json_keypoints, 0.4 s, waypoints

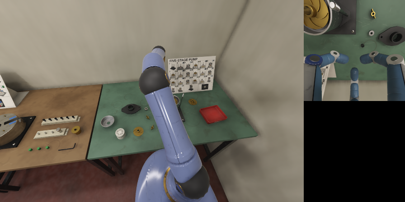R 608 15 1070, 1 0 -100, 51 86 1, 27, tips 0 -22 133, 18 11 133, -18 11 132. Base. Head -9 49. Camera 18 140 1617, 65 -10 -75, -15 -99 0
{"arm": {"points": [606.5, 15.4, 1189.7, 596.3, -4.6, 1069.6, 619.8, 35.6, 1069.9], "thumb": [0.0, -21.5, 132.5], "index": [18.2, 10.6, 132.5], "middle": [-18.2, 10.8, 132.4]}, "base": [0.0, 0.0, 0.000], "head": [-0.149, 0.851]}

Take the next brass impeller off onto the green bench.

{"arm": {"points": [553.6, -36.4, 1242.4, 542.2, -56.8, 1122.4, 565.8, -16.4, 1122.4], "thumb": [0.0, -21.6, 132.6], "index": [18.0, 10.5, 132.7], "middle": [-18.2, 11.0, 132.5]}, "base": [0.1, -0.1, 0.000]}
